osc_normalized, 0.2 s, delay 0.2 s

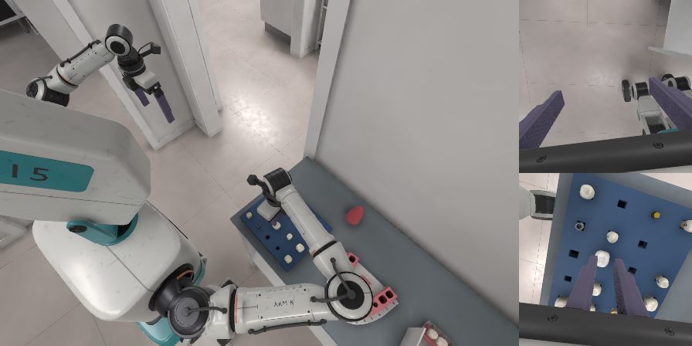R 390 -201 944, -1 0 -100, 100 -5 -1, 24. L 400 330 1144, 0 0 -100, 0 -100 0, 128. Base. Camera 131 -388 1786, 37 35 -86, 62 -78 -5

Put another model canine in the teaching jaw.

[0.008, 0.054, -0.020, -0.002, -0.008, -0.057, 0.62, 0.000, 0.000, 0.000, 0.000, 0.000, 0.000, -1.00, 0.000, 0.000, 0.000]
